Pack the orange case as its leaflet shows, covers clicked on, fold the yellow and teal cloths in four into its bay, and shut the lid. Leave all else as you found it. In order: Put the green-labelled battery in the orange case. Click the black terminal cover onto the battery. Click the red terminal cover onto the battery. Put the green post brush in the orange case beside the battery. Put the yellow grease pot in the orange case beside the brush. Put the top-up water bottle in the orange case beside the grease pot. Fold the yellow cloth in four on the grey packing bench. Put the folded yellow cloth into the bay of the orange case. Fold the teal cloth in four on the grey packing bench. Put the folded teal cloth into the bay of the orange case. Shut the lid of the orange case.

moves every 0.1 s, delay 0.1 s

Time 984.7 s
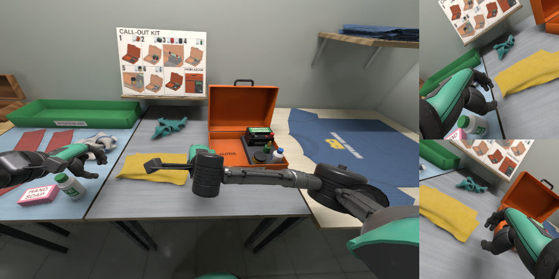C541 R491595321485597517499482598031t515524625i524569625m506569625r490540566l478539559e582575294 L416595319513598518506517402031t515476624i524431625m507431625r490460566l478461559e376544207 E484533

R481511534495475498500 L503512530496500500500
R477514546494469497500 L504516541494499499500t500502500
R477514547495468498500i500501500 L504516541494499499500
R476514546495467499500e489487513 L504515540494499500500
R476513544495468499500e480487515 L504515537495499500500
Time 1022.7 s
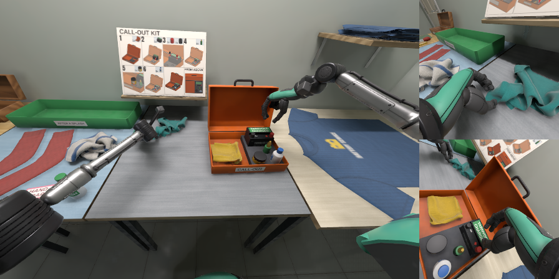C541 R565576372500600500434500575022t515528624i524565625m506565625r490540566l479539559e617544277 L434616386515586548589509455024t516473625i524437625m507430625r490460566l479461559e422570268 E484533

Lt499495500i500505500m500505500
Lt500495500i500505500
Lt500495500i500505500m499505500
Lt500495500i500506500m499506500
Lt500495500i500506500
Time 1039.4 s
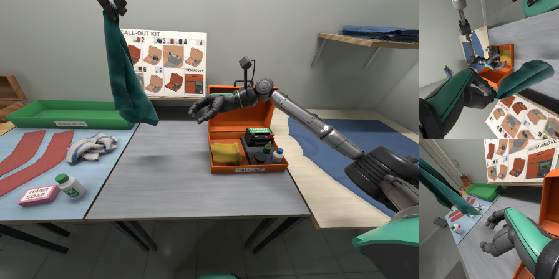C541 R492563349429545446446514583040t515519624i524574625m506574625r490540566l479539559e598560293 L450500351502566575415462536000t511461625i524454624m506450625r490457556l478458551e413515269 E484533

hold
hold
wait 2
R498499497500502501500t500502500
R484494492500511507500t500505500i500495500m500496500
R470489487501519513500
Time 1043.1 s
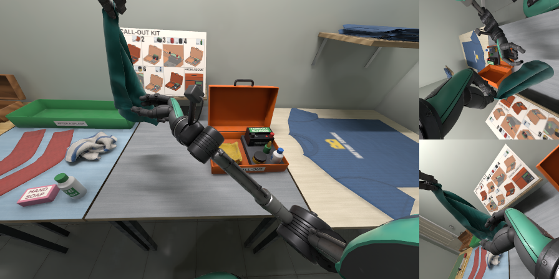C541 R456548337401500514514500599030t515524624i523569625m506569625r490540566l479539559e564598276 L450500351502566575415462536000t511461625i524454624m506450625r490457556l478458551e413514269 E484533

hold
hold
hold
hold
hold
hold
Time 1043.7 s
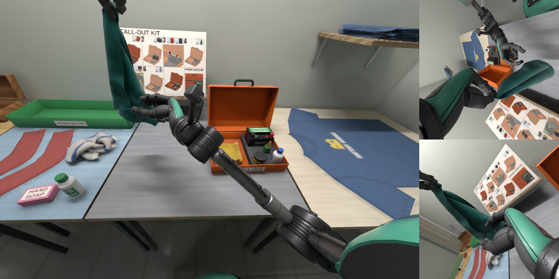C541 R456548337401500514514500599030t515524624i523569625m506569625r490540566l479539559e564598276 L450500351502566575415462536000t511461625i524454624m506450625r490457556l478458551e413514269 E484533

hold
hold
hold
hold
hold
hold
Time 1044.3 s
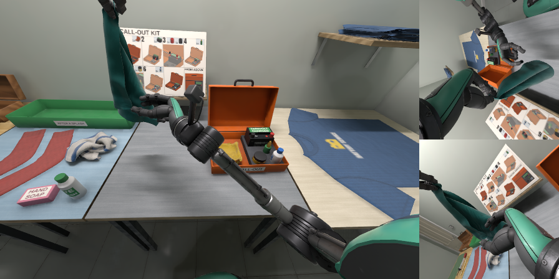C541 R456548337401500514514500599030t515524624i523569625m506569625r490540566l479539559e564598276 L450500351502566575415462536000t511461625i524454624m506450625r490457556l478458551e413514269 E484533

hold
R495502504
R488503508
R483503508
R481502505
R479501503e481495508
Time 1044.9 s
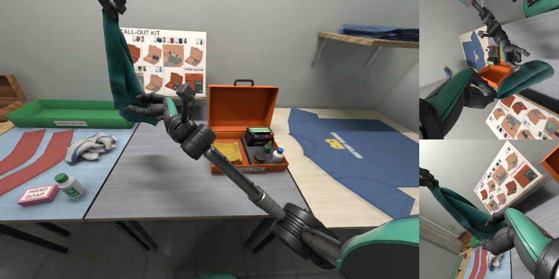C541 R451549340401500514514500599030t515524624i523569625m506569625r490540566l479539559e560598277 L450500351502566575415462536000t511461625i524454624m506450625r490457556l478458551e413514269 E484533

R478500501e483492512
R478500501e487489515
R480500501e489489516
R488500500e493491512
hold
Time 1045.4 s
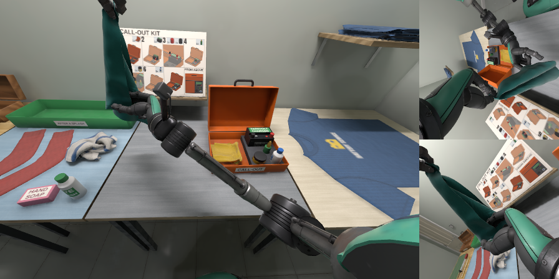C541 R440549342401500514514500599030t515524624i523569625m506569625r490540566l479539559e553595282 L450500351502566575415462536000t511461625i524454624m506450625r490457556l478458551e413514269 E484533

R500500498
hold
hold
hold
R501500499
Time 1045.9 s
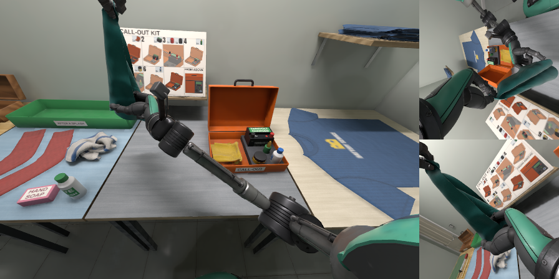C541 R440549342401500514514500599030t515524624i523569625m506569625r490540566l479539559e552594283 L450500350502566575415462536000t511461625i524454624m506450625r490457556l478458551e413514269 E484533

R502500500
hold
hold
hold
hold
hold
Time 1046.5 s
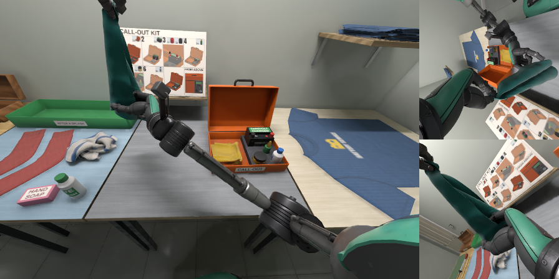C541 R440549342401500514514500599030t515524624i523569625m506569625r490540566l479539559e552594283 L450500350502566575415462536000t511461625i524454624m506450625r490457556l478458551e413514269 E484533

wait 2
Rt500504500i500495500m500496500
hold
Rt500504500m500496500
Rt500504500i500495500m500496500
Ri500495500m500496500
Rt500503500i500495500m500496500
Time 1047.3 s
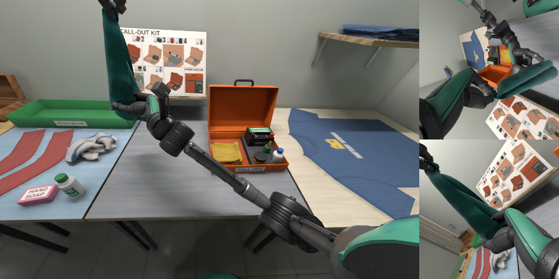C541 R440549342401500514514500599020t515529624i523564625m506564625r490540566l479539559e552594283 L450500350502566575415462536000t511461625i524454624m506450625r490457556l478458551e413514269 E484533

Rt500503500i500495500m500496500
Rt500504500i500495500m500496500
Ri500495500m500496500
Rt500504500i500495500m500495500
Rt500504500i500495500m500495500
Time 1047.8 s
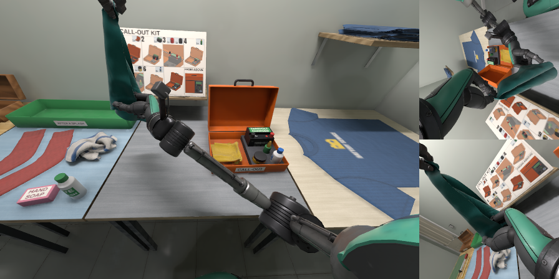C541 R440549342401500514514500599008t515534624i523556626m506558625r490540566l479539559e552594283 L450500350502566575415462536000t511461625i524454624m506450625r490457556l478458551e413514269 E484533

Rt500504500i500494499m500495500
Rt500504500i500494499m500495500
Rt500504500i500495499m500495500
Rt500505500m500495500
Rt500507500m500495500
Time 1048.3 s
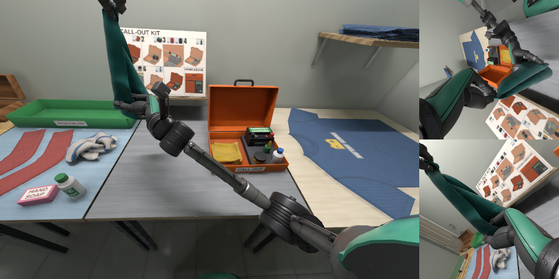C541 R440549342401500514514500599000t515537625i524550626m506552626r490540566l479539559e552594283 L450500350502566575415462536000t511461625i524454624m506450625r490457556l478458551e413514269 E484533

Rt500508498i498496499m500496498
Rt501514495i498493497m499493496r500500497l500501498
Rt502518493i497491496m499491494l501500497
Rr500500497l501500497
Rr500500497l501500498
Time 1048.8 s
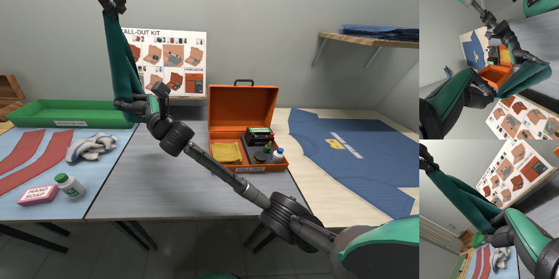C541 R440549342401500514514500599000t514538625i525548625m506550626r490540564l479540558e552594283 L450500350502566575415462536000t511461625i524454624m506450625r490457556l478458551e413514269 E484533

Rr500500497l500500498
Rl500500498
Rr500500497l500500498
Rl500501498
Rr500501497l500501498
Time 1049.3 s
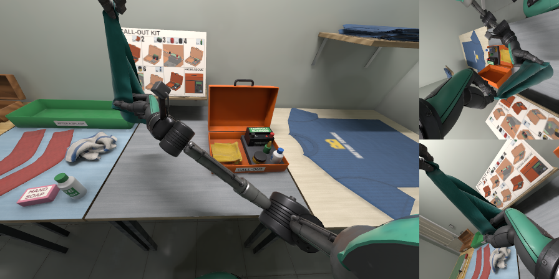C541 R440549342401500514514500599000t515539625i525548625m507551626r490540560l479539554e552594283 L450500350502566575415462536000t511461625i524454624m506450625r490457556l478458551e413514269 E484533

Rl500501498
Rr500501498
Rr500501498l500501499
Rl500501499
Rr500501499
Rr499502499
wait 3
R508502494500499496500 L495503492495491496500
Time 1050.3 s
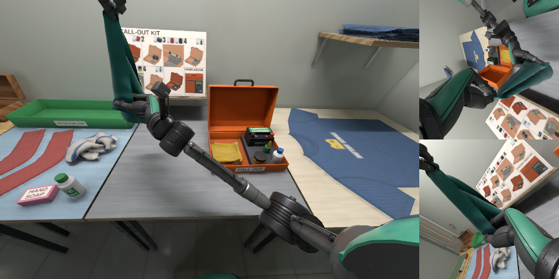C541 R440549342401500514514500599000t515539625i525548625m507551626r489543556l478542551e552594283 L450500350502566575415462536000t511461625i524454624m506450625r490457556l478458551e413514269 E484533

R515504489499497491500 L489506486489482491500
R519506486499496489500 L485507483487477489500e487505494
R518506486498496489500 L486507484486477489500
R518506486498496488500 L486508484486477488500
R518504486498496488500 L487509484486476488500
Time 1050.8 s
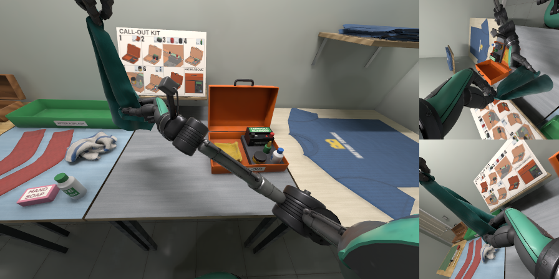C541 R448552337402515509509501600000t514539625i525548625m507551626r489543556l478542551e561591286 L444503344491580560403480512000t512461625i524454624m506450625r490457556l478458551e407517266 E484533

R518503486499496488500 L486511484486476489500
R518502486499496488500e519482512 L486513484486477489500
R518500486498496487500 L486515483487477488500
R518498486498496487500 L487516483487476488500
R518497485498495487500 L487517483486476489500
